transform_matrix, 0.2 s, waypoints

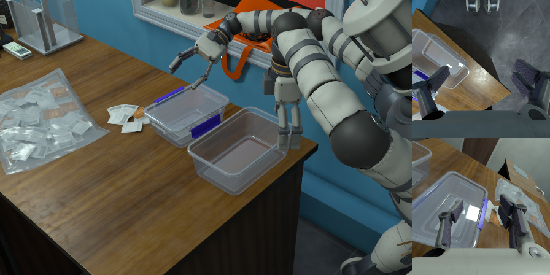R 565 -459 898, 68 61 -41, 73 -53 42, 74. L 344 -12 1016, 0 0 -100, 0 100 0, 120. Camera 511 858 1671, 0 -79 -61, -100 3 -4
right matrix: -0.037 0.732 0.681 0.565 0.591 -0.533 0.606 -0.459 0.806 0.425 -0.412 0.898; gripper: 0.074
left matrix: -1.000 -0.001 0.000 0.344 -0.001 1.000 0.000 -0.012 0.000 0.000 -1.000 1.016; gripper: 0.120

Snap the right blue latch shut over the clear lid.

right matrix: -0.271 0.687 0.674 0.537 0.714 -0.326 0.620 -0.435 0.646 0.649 -0.402 0.909; gripper: 0.080
left matrix: -1.000 -0.001 0.001 0.344 -0.001 1.000 -0.001 -0.012 -0.001 -0.001 -1.000 1.016
